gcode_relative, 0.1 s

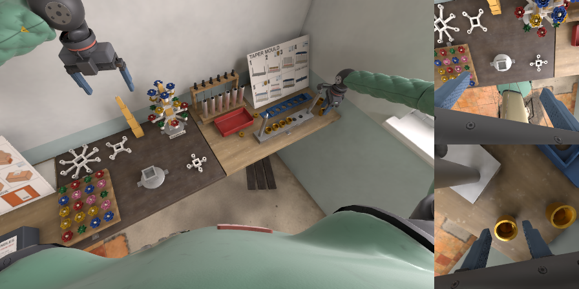R 775 -694 50, 0 0 -100, 96 -28 0, 49. L 588 250 464, 0 0 -100, 0 -100 0, 110. Base. Camera 133 -10 840, 52 -6 -85, -12 -99 0

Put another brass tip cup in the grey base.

T1 G91 G1 X0.2 Y-0.2 Z-3.4
